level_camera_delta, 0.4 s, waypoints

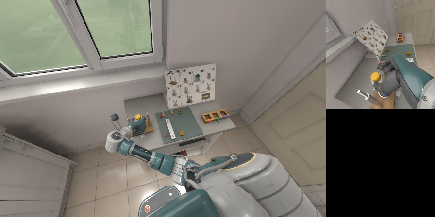R -152 574 385, -22 58 78, 97 1 26, 25, tips 15 19 124, 15 75 125, 6 44 72, -10 41 63, -22 39 56. Base. Head -26 51. Camera 736, 0 78 63, 100 0 0

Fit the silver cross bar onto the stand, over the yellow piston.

R507483470500500500499t500500500i500500500m500500502r500500503l500499503 B500500500 E500500
